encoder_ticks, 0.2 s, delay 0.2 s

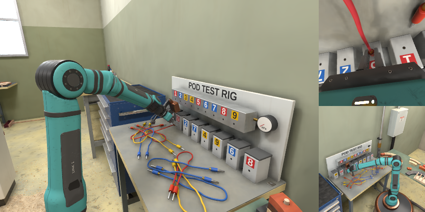R joints -13 2 115 -47 32 68, 769 74 43, 66 -25 -71, 36 93 0, 14. Camera -60 -607 479, 68 68 -28, 70 -71 -2
1899,2069,3359,1510,2417,2821,14

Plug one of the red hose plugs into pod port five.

1906,2082,3356,1450,2396,2871,0
